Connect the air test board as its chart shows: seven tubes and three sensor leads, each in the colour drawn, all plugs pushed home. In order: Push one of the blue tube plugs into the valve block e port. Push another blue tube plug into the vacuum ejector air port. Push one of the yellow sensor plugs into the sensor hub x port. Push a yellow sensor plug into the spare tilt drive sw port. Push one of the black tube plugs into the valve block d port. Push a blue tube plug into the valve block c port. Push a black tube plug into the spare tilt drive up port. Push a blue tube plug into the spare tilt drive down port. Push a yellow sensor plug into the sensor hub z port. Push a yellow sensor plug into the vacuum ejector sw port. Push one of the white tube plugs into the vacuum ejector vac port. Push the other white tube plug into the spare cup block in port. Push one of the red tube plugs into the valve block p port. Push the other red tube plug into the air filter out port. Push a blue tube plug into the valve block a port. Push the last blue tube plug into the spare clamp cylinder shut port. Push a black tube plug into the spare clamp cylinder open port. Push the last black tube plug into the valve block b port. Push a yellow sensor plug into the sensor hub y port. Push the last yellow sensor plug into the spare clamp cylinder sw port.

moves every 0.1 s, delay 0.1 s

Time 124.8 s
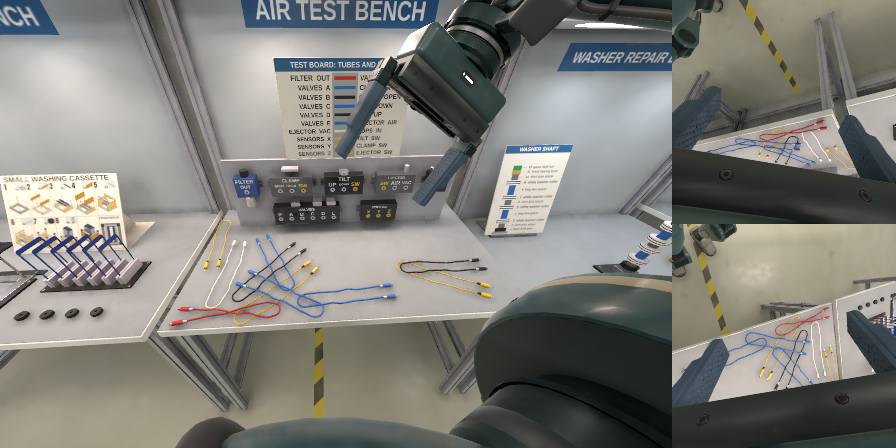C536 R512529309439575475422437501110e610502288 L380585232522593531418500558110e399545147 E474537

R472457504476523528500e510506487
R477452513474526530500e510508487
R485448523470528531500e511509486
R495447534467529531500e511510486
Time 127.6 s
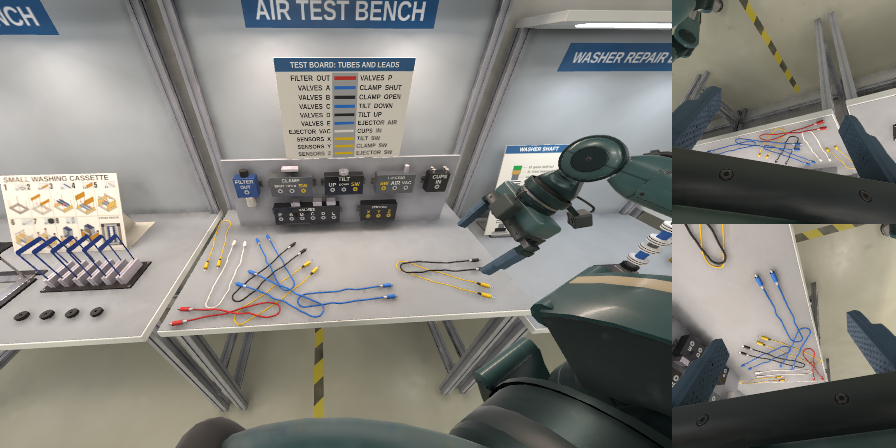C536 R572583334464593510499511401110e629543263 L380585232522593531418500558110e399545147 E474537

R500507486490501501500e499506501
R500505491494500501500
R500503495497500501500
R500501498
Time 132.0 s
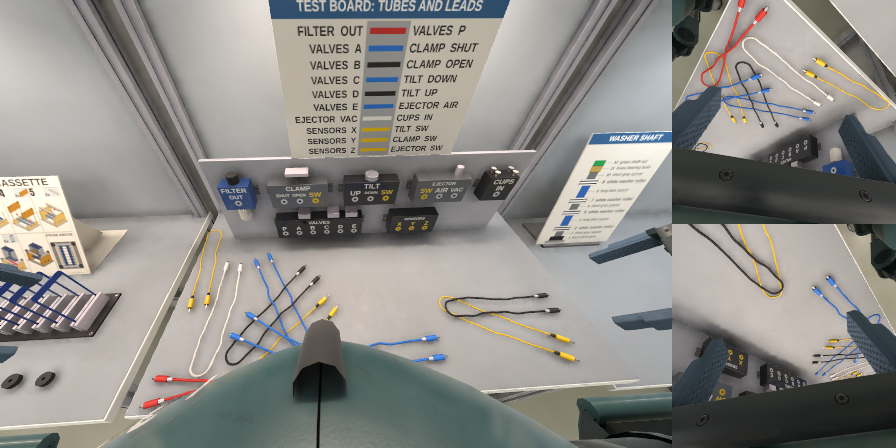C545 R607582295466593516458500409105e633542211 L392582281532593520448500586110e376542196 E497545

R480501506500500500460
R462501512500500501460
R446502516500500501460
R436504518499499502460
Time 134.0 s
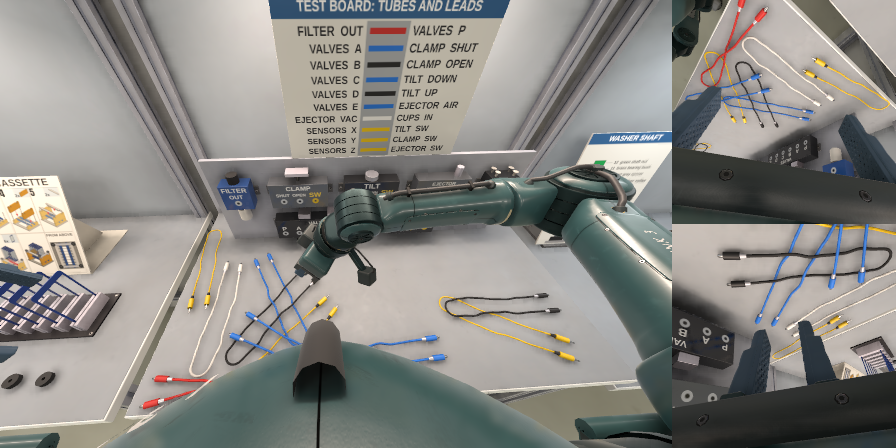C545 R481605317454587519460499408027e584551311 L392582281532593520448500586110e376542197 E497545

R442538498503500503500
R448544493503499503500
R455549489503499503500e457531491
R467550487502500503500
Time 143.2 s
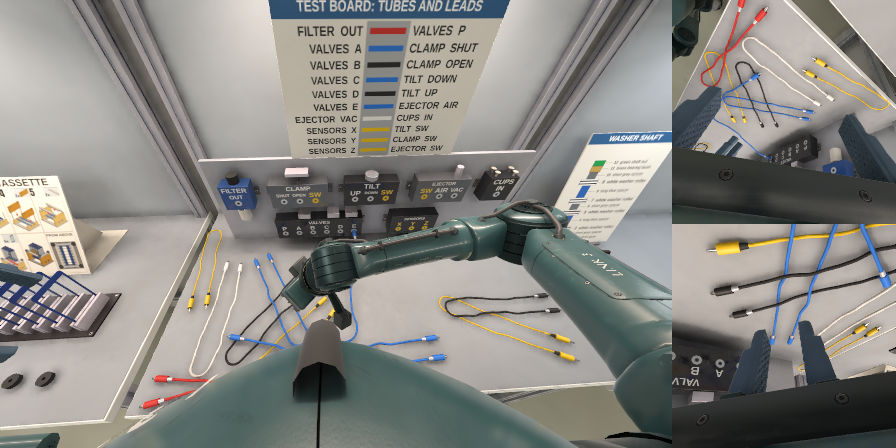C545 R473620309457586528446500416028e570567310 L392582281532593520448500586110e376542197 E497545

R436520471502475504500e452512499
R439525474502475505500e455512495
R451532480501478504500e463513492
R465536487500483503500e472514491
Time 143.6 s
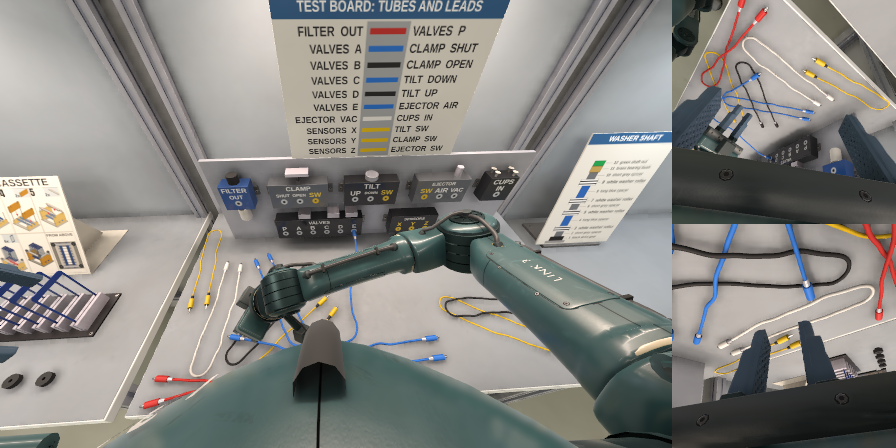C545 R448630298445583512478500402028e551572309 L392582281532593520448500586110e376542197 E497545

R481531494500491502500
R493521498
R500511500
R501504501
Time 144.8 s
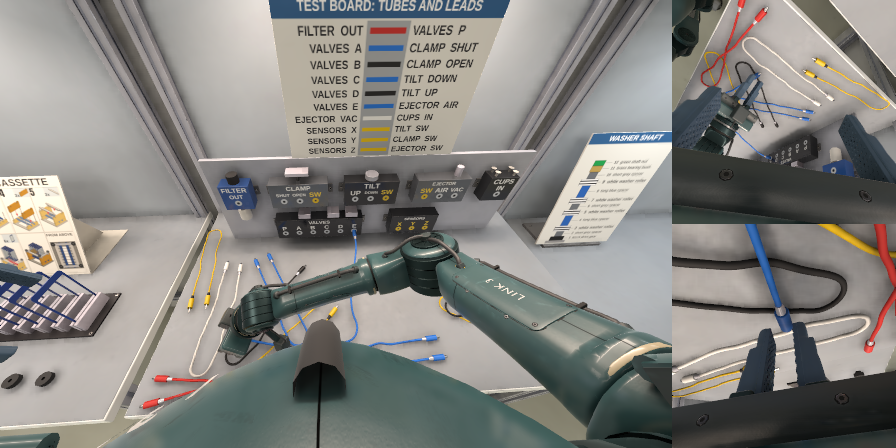C545 R438644295446584509484500401018e540578303 L392582281532593520448500586110e376542196 E497545

R497508500500500500500
R499505500
R501502500
R503501499
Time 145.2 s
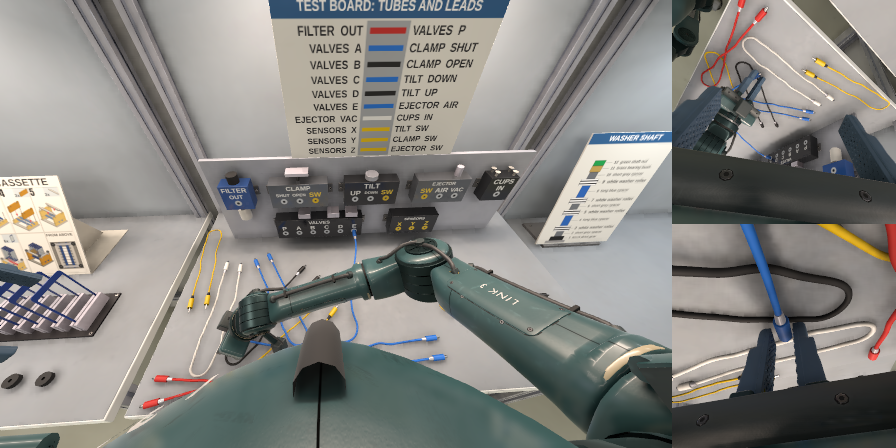C545 R437646295446584509484500401018e539579302 L392582281532593520448500586110e376542197 E497545

R506501499
R507501499
R507501499
R506501499
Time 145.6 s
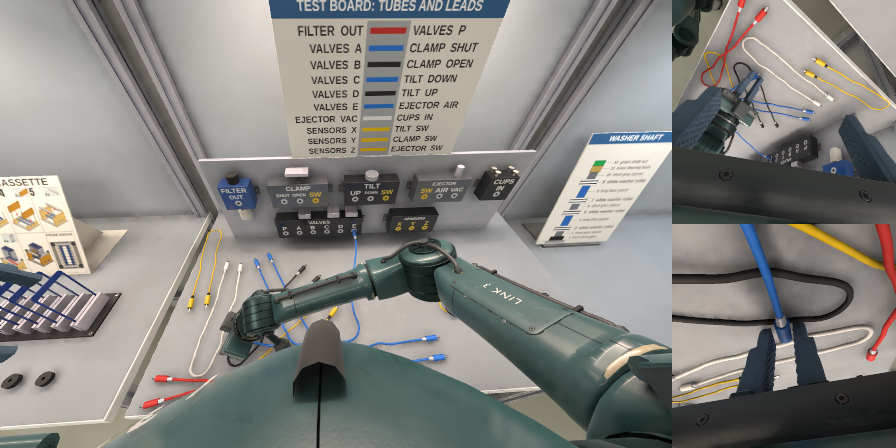C545 R439646295446583509484500401018e541580302 L392582281532593520448500586110e376542197 E497545

hold
hold
hold
R503502500500502500500
R505502499500505501500
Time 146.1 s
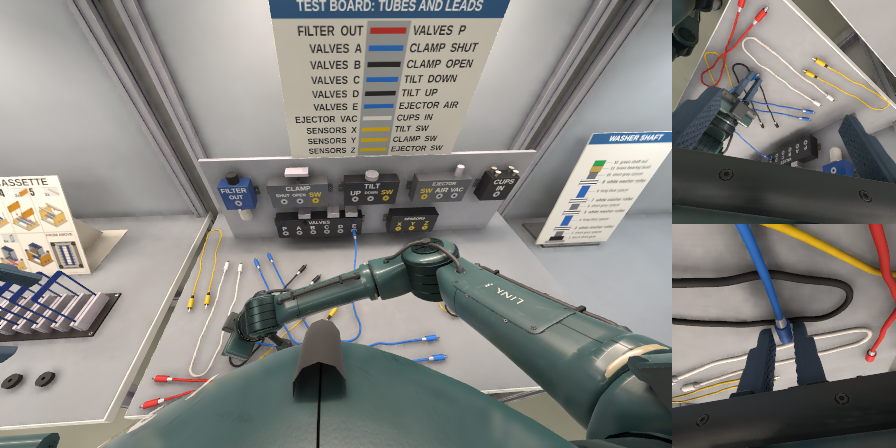C545 R440646295445583509483500401018e542580303 L392582281532593520448500586110e376542197 E497545

R505502499
R505503499500501499482
R504503499500500499500
Re500498501
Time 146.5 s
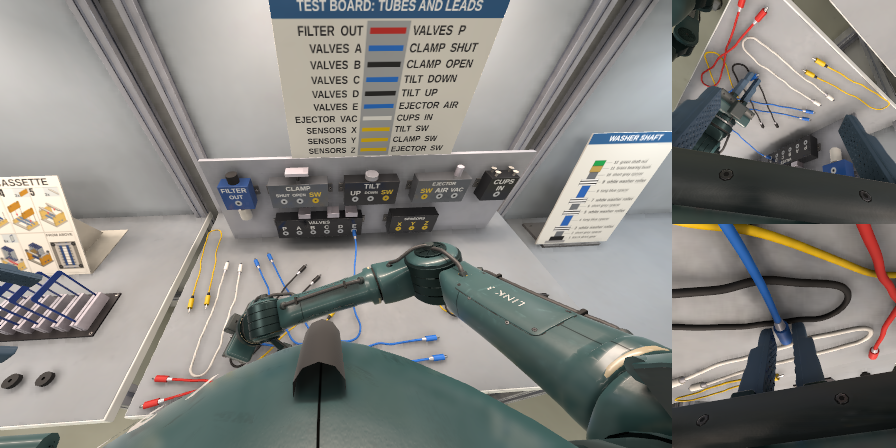C545 R441646294444582511479499402012e543582302 L392582281532593520448500586110e376542197 E497545

hold
R503501502
R504493502
R506482503501501498500
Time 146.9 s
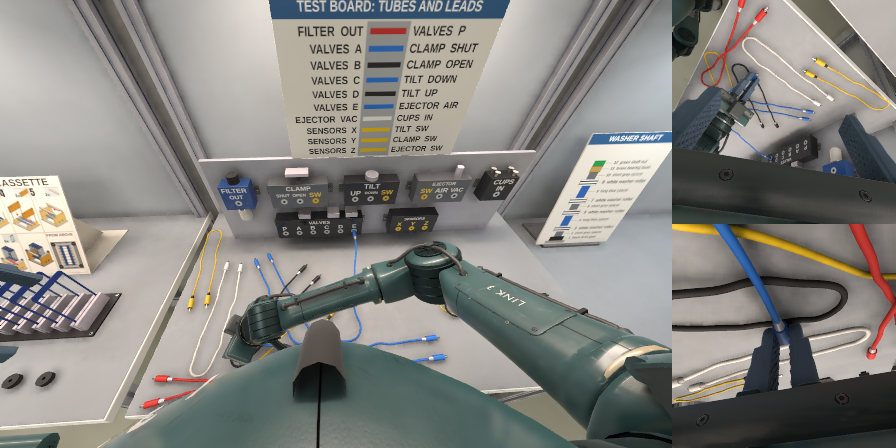C545 R442646294445583511479500402011e544581303 L392582281532593520448500586110e376542197 E497545

R513464504500506498500
R525453507499511497500e519478515
R542453511498516495500e529476516
R555460515496519493500e536477514
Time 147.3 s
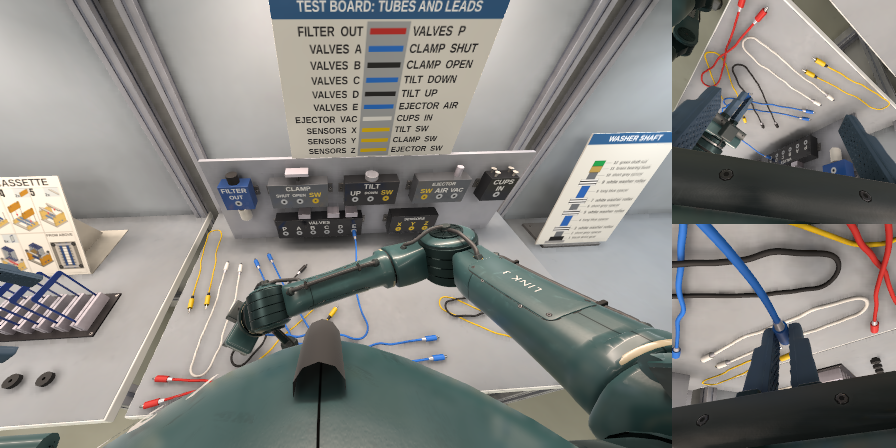C545 R449631297449585517469500405011e548576306 L392582281532593520448500586110e376542197 E497545

R562468518495519492500e542480510
R565474520495518492500e546480506
R566478521496518493500e550480502
R567481521497517495500
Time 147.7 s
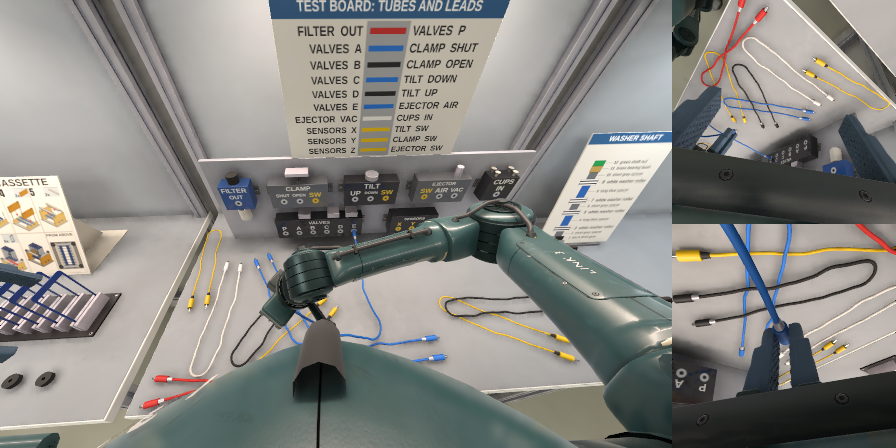C545 R475618305464591523445499417011e565566311 L392582281532593520448500586110e376542196 E497545

R567483522497517497500
R567484523498516498500
R567485524499516499500
R567487524500516500500e557482471
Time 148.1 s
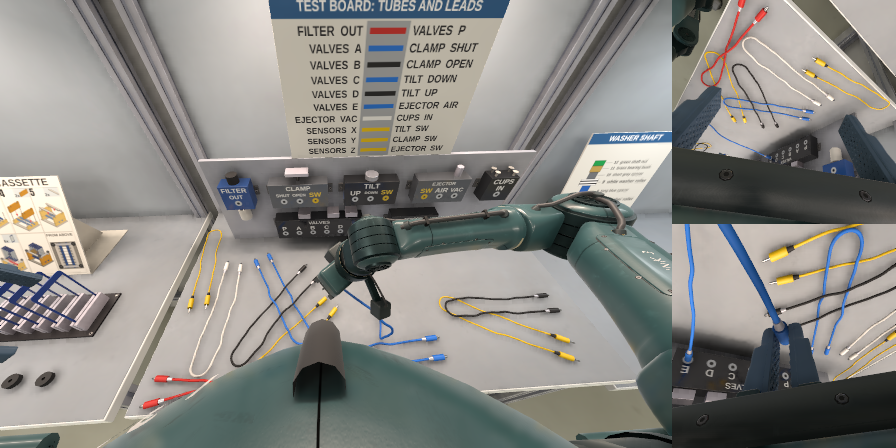C545 R507610316475593528425500434011e596558304 L392582281532593520448500586110e376542196 E497545

R566488525501516501500
R566489527502516501500
R566490528504516502500
R565491530506516502500
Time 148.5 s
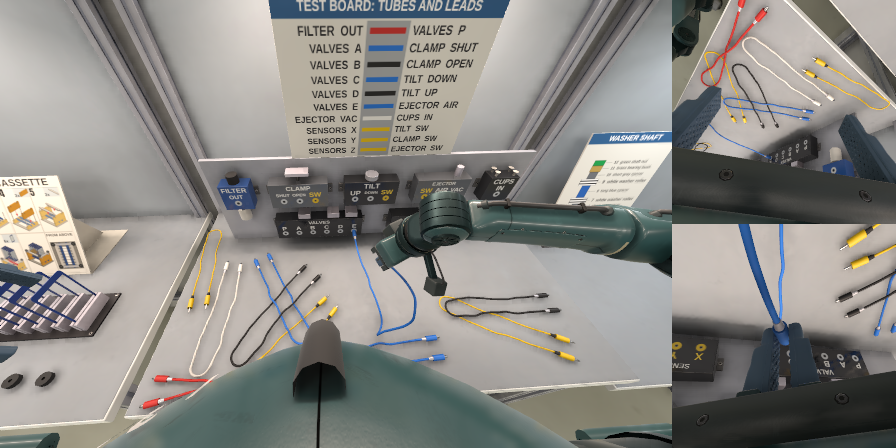C545 R531606326480592534413500451011e613553293 L392582281532593520448500586110e376542196 E497545

R564492533507517503500
R563493536508517503500
R561494541509518502500e515492473
R555496545510518501500e508495485
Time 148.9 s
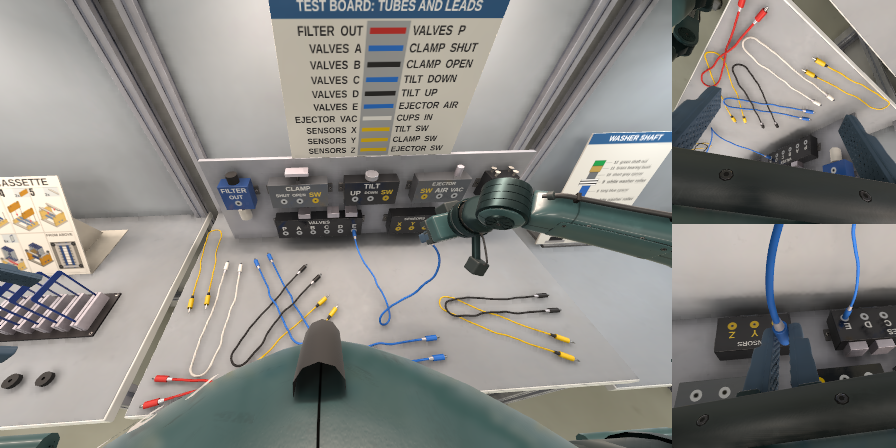C545 R561603343488586550403499477011e629549272 L392582281532593520448500586110e376542197 E497545

R541499548507515500500e499499503
R527502546504511500500
R512502536502506500500
R503502523
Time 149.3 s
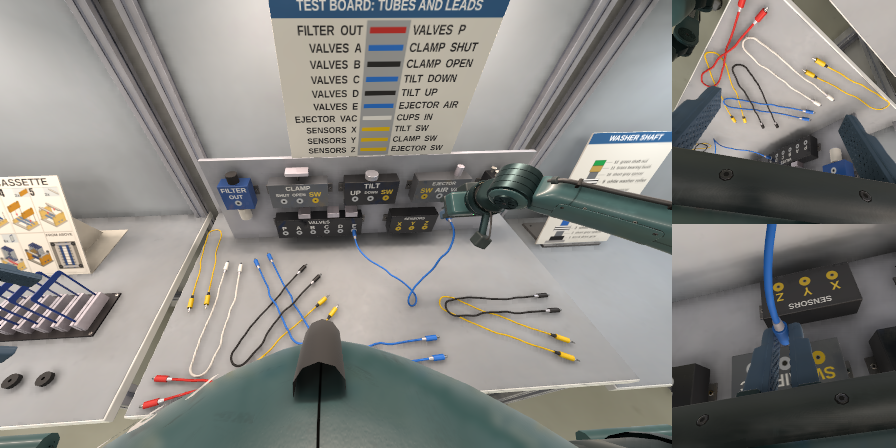C545 R574603362496582557400500494011e627549275 L392582281532593520448500586110e376542196 E497545

R498501511
hold
hold
hold
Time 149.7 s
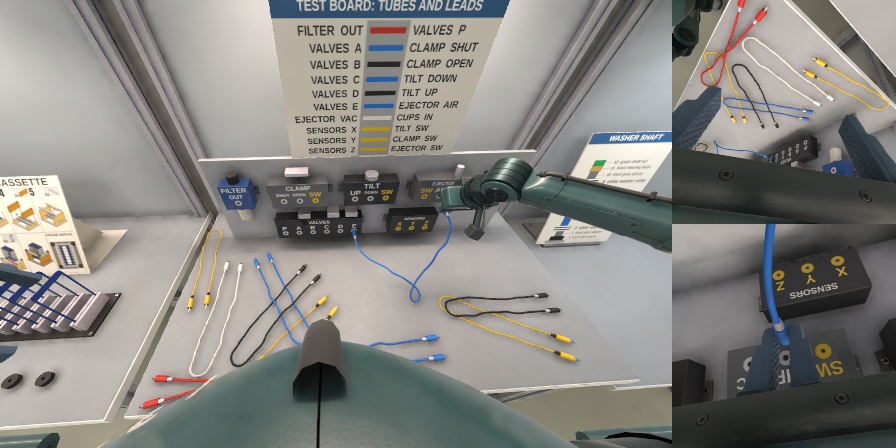C545 R573603365496582557400500494011e626549278 L392582281532593520448500586110e376542197 E497545

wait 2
R502500505
R504499511501501500500
R504499514
R503499513501500500500
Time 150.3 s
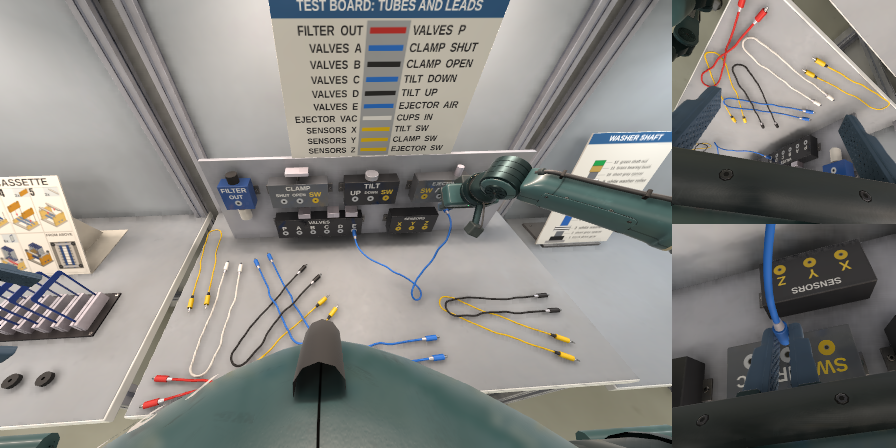C545 R574603368497581558400500495011e625550279 L392582281532593520448500586110e376542197 E497545

R502499513501500500500
R501499513
R500499511
R500499509
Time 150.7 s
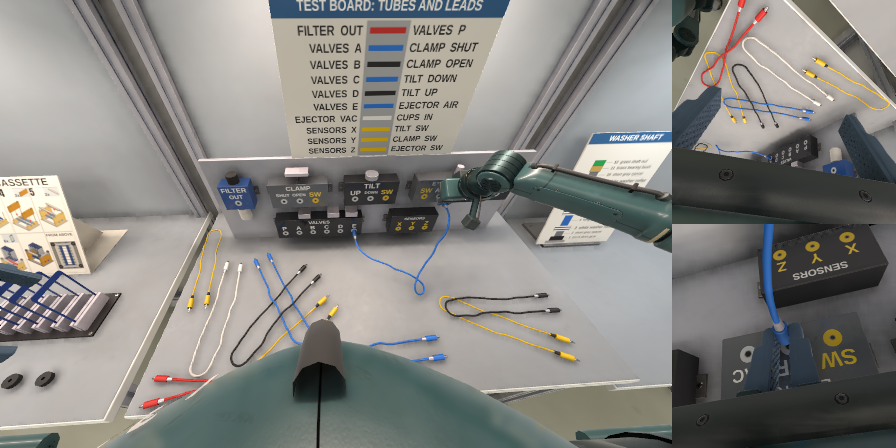C545 R575603373497581558400500495011e623550282 L392582281532593520448500586110e376542196 E497545

R500499507501500500500
R500500506
hold
hold
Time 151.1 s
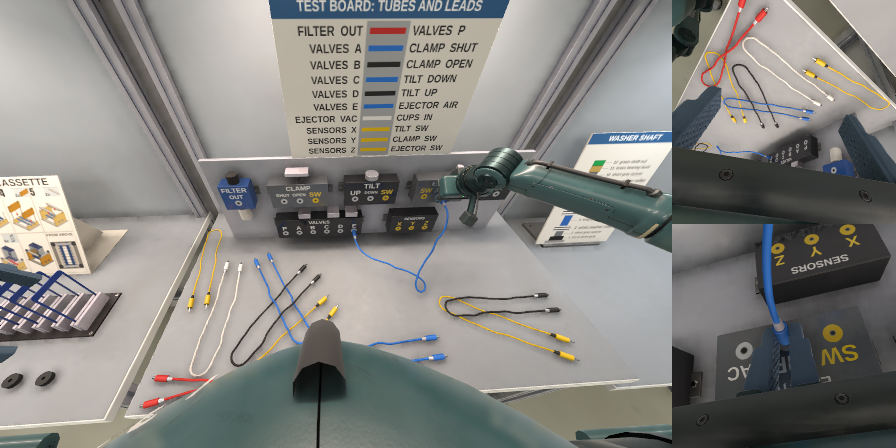C545 R575603375497581558400500495011e622551284 L392582282532593520448500586110e376542197 E497545

hold
R501500502
R500500501501500500510
R500500500500500500506
hold
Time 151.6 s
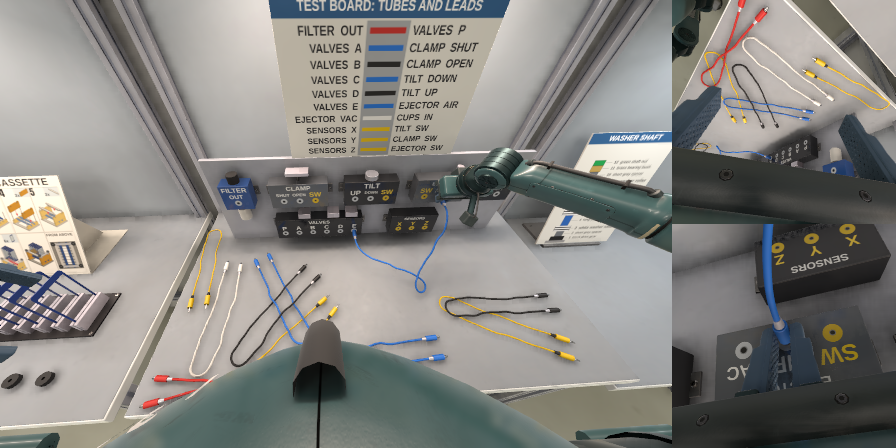C545 R575603375496581559400500495017e622550283 L392582281532593520448500586110e376542197 E497545

hold
hold
R500501498
R501501497
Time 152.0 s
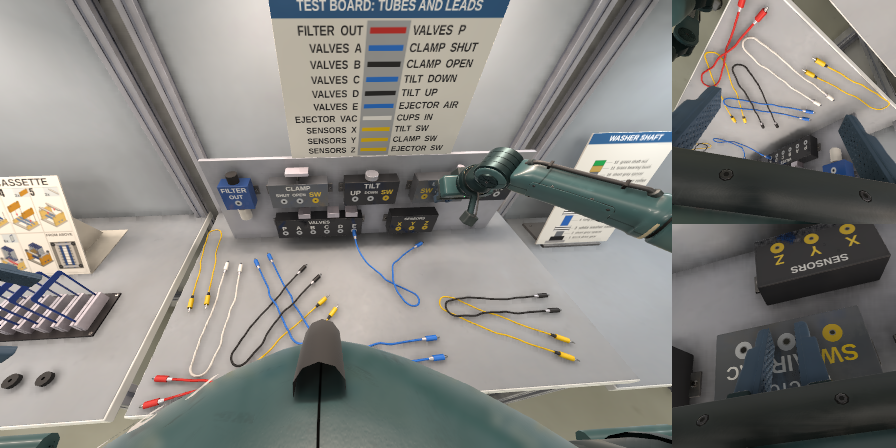C545 R575603375497581559400500495017e622550283 L392582281532593520448500586110e376542197 E497545

R501500496
R500500496
R500500497
hold
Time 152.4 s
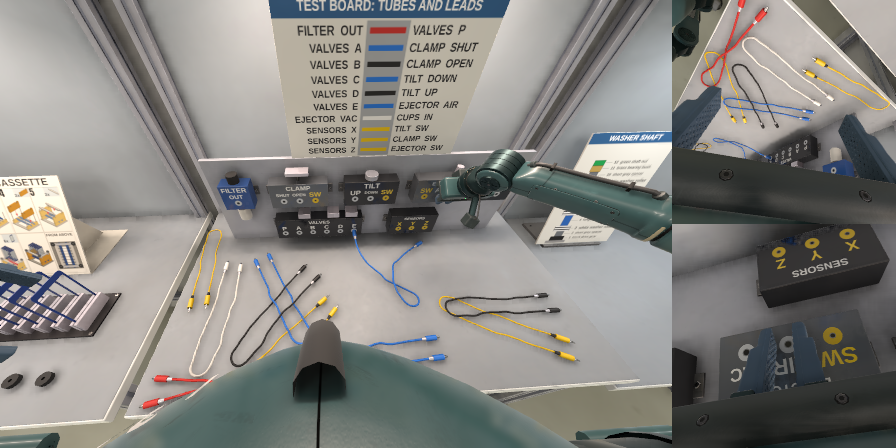C545 R575603373497581559400500495017e623550282 L392582281532593520448500586110e376542197 E497545

hold
R500500500500500500483
hold
hold
hold
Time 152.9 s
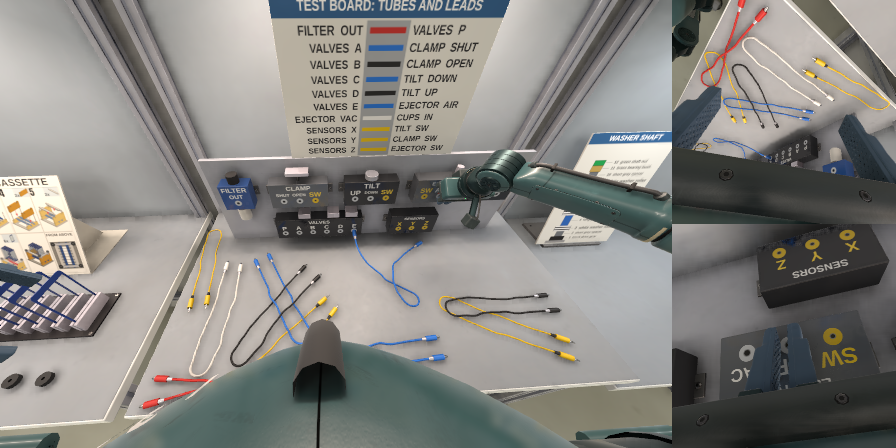C545 R575603373497581559400500495004e623550282 L392582281532593520448500586110e376542197 E497545

hold
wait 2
R500500500500500500528
hold
hold
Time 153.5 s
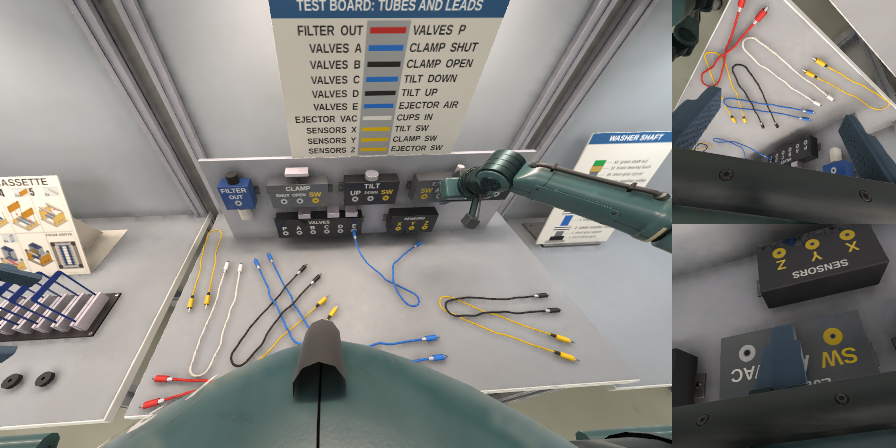C545 R575603373497581559400500495003e623550282 L392582281532593520448500586110e376542197 E497545

hold
hold
hold
R500500499
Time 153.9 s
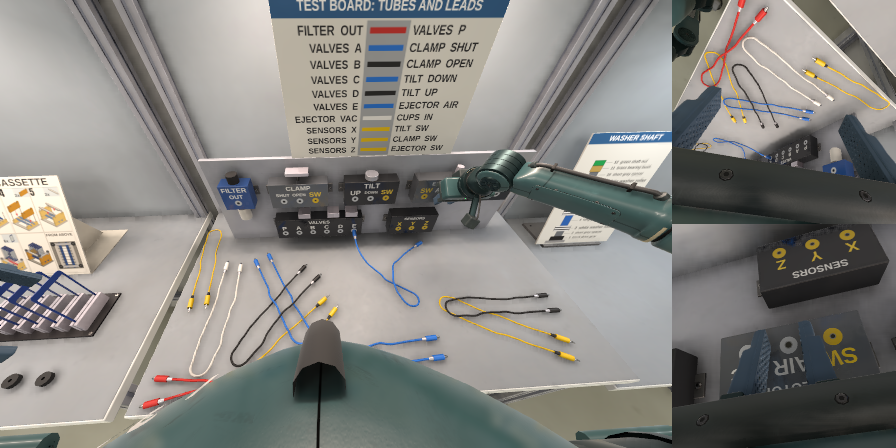C545 R575603373497581559400500495028e623550282 L392582281532593520448500586110e376542197 E497545

R500496493
R500491485500501500500
R498488469499506500500
R494491457497513500500e508492488
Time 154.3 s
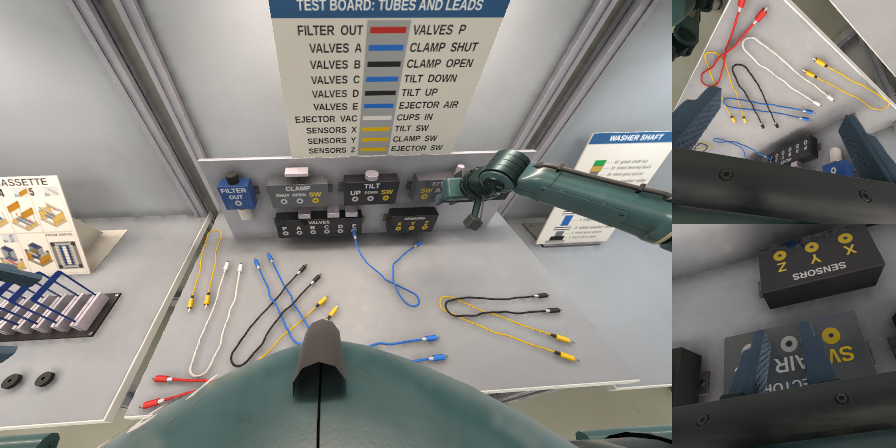C545 R575601370497581559400500495028e625550280 L392582281532593520448500586110e376542196 E497545

R484507461494524501500
R474526473492533502500
R468541491493535502500
R469546506497534501500
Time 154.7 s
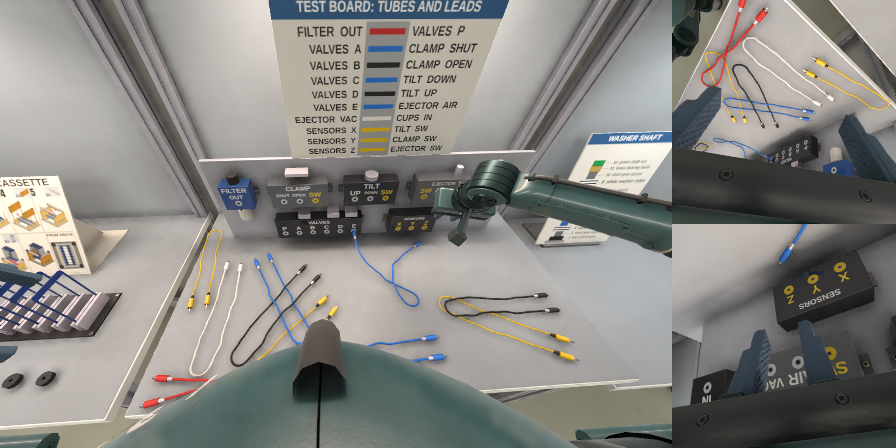C545 R569604355513585551404499527028e622551283 L392582282532593520448500586110e376542197 E497545

R473549513500531499500
R477549515502527498500e450529531
R484547512503521498500e459524520
R490543509502514499500
